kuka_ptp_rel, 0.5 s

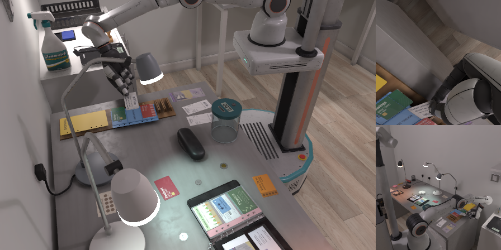R joints 0 76 36 -16 109 31, 714 141 43, -44 78 -44, -1 -49 -87, 0, tips 21 57 176, 23 74 179, 9 64 89, -14 61 79, -31 59 72. Torso joints 506. Base. Camera 618 1254 809, -11 -74 -66, -99 16 -1

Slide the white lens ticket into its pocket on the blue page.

PTP_REL {A1 -2.73, A2 -2.88, A3 3.47, A4 -3.77, A5 -4.36, A6 7.09}
SET_thumb({thumb_x -0.3, thumb_y -10.4, thumb_z 2.1})
SET_index({index_x -1.2, index_y 10.0, index_z 2.1})
